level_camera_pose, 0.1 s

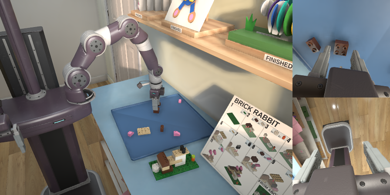R -464 482 487, 0 100 0, -90 0 -43, 94. L 24 693 1036, 0 100 0, -23 0 -97, 46. Base. Camera 742, -2 52 85, 100 5 0
R384620372500600500410500457094 L506673509500600500477500403046 B500500500

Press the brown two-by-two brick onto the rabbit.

L506676509500600500477500403046
